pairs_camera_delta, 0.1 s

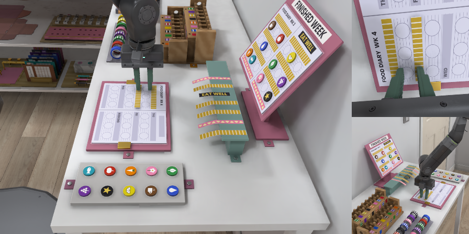R -91 -91 915, -2 75 66, -100 1 -5, 22. Camera 564, 5 -75 -66

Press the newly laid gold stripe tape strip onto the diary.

position x=+1 y=+10 z=-19 rotation rx=+0.1 ry=+0.1 rz=-0.1
